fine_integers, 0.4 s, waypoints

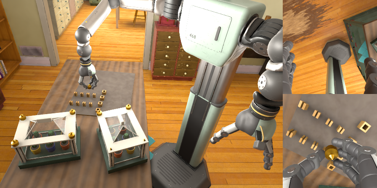R 476 -470 126, -1 0 -100, -99 14 1, 21, tips 0 -17 145, 23 12 145, 0 21 147, -23 13 145. L 448 381 377, -1 0 -100, 40 -92 0, 126, tips 0 76 145, 23 -74 147, 0 -74 147, -23 -74 147. Base. Camera 931 440 847, -56 -56 -61, -74 67 6
47625,-46979,12586,20581,-23671,-124,2073,0,-1712,14466,2303,1221,14540,0,2131,14709,-2303,1258,14506,44833,38132,37697,-30705,-6465,88,12610,0,7574,14486,2303,-7408,14653,0,-7408,14653,-2303,-7408,14653,0,0,0

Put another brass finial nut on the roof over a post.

51148,-37992,15988,23662,-20567,-95,567,0,-1039,14275,2303,1200,14535,0,890,14396,-2303,1212,14533,44835,38209,37751,-30716,-6469,97,12610,0,7576,14485,2303,-7410,14652,0,-7410,14652,-2303,-7410,14652,3,-13,-2
